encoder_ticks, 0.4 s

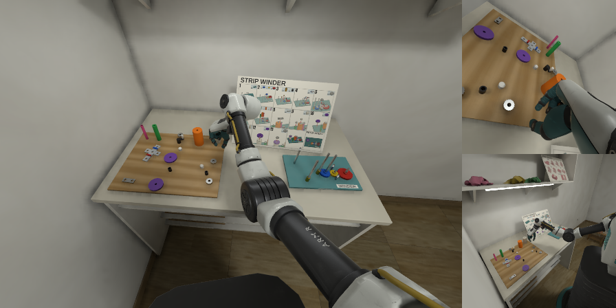R joints 57 -10 58 23 -88 -49, 657 -42 74, 0 0 -100, 50 87 0, 8, tips 15 30 125, 16 64 125, 6 43 74, -10 40 66, -21 39 60. Torso joints 317. Base. Head -8 43. Camera 107 -8 598, 68 -10 -73, -14 -99 1
2695,1933,2704,2308,1047,1490,8,15,30,125,16,64,125,6,43,74,-10,40,66,-21,39,60,317,0,0,2048,1957,2538

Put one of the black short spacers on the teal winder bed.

2698,1934,2695,2308,1052,1488,8,15,30,125,15,63,125,6,43,73,-10,40,66,-21,39,60,317,-47,-60,2146,1956,2538
